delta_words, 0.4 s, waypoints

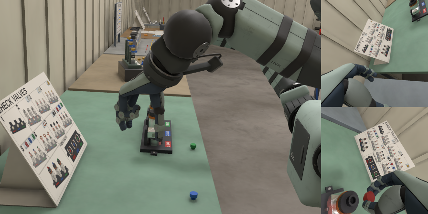R 8 331 1294, 0 100 0, -89 0 -46, 16, tips 12 24 104, 20 52 106, 6 54 105, -8 36 49. L -21 233 628, 1 100 0, 76 -1 -66, 66, tips 13 0 105, 20 -79 106, 5 -78 106, -8 -34 55. Base. Camera 547, 2 29 96, 100 -5 0

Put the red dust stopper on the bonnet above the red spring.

R down 1 away 3 tipnear 1 close 15t502507499i500496498m500498499r500500500 L up 1 away 3 tipaway 0 close 1t500500500i500500500m500500500r500500500 B499502499
